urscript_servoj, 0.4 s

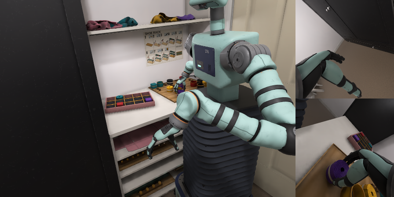R joints -62 9 41 124 104 -68 -46, 28 -449 53, 0 0 -100, 99 12 0, 51, tips 13 8 105, 18 71 105, 3 71 105. L joints 10 55 -7 130 67 -98 68, 416 310 163, 0 0 -100, -100 0 0, 81, tips 13 10 103, 18 -89 104, 3 -90 105. Torso joints 270. Base. Camera 554 799 590, -18 -90 -40, -97 24 -9
servoj([-1.0832, 0.1636, 0.7187, 2.1595, 1.8160, -1.1950, -0.8020]) # right
rq_move(94) # right
set_thumb([0.013, 0.008, 0.105]) # right
set_index([0.018, 0.071, 0.105]) # right
set_middle([0.003, 0.071, 0.105]) # right
servoj([0.1784, 0.9612, -0.1207, 2.2647, 1.1751, -1.7062, 1.1924]) # left
rq_move(0) # left
set_thumb([0.013, 0.010, 0.103]) # left
set_index([0.018, -0.089, 0.104]) # left
set_middle([0.003, -0.090, 0.105]) # left
set_torso([0.270])
set_base([0.000, 0.000, 0.0000])

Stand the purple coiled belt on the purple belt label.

servoj([-1.1079, 0.2282, 0.8239, 2.3133, 1.8055, -1.2238, -0.5106]) # right
rq_move(140) # right
set_thumb([0.014, 0.033, 0.101]) # right
set_index([0.017, 0.054, 0.103]) # right
set_middle([0.004, 0.060, 0.103]) # right
servoj([0.1815, 0.9625, -0.1210, 2.2662, 1.1781, -1.7101, 1.1960]) # left
